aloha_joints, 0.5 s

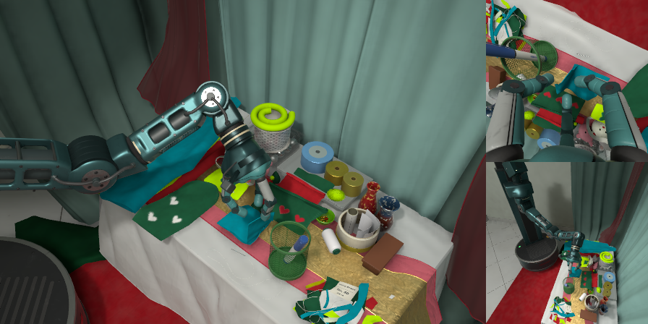R joints -21 60 55 -52 -92 -120, 680 105 108, 16 -20 -97, -60 76 -26, 36, tips 0 -33 152, 20 12 153, -20 12 152. Torso joints 155. Camera 627 -567 891, 3 72 -69, 100 -3 1
[-0.372, 1.045, 0.964, -0.899, -1.604, -2.096, 0.24, 0.000, -0.033, 0.152, 0.020, 0.012, 0.153, -0.020, 0.012, 0.152, 0.155]

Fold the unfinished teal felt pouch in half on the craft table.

[-0.373, 1.004, 0.914, -0.899, -1.547, -2.024, 0.24, 0.000, -0.033, 0.152, 0.019, 0.011, 0.152, -0.019, 0.011, 0.152, 0.155]
